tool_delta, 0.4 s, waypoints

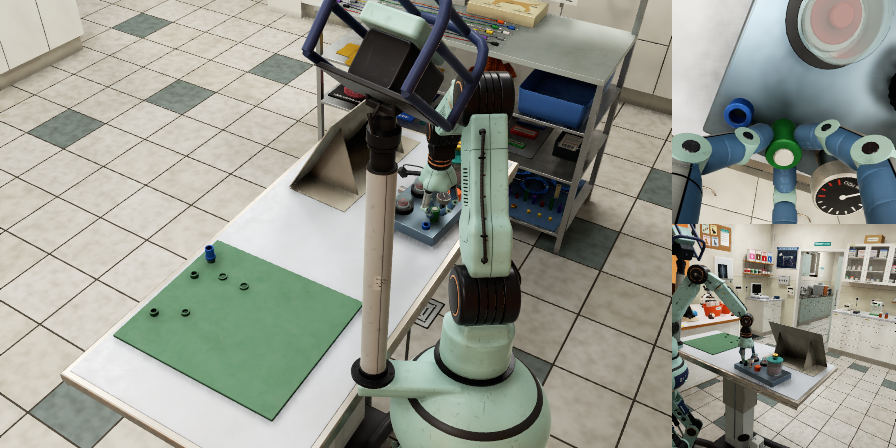R 254 1159 1429, 0 100 1, 63 -1 77, 19, tips 0 -17 145, 14 9 145, -16 10 145. Base. Camera 1225, 0 64 76, 100 0 0

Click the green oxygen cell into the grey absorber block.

R501499500500500500485t500515493i480488488m519488489 B500500500
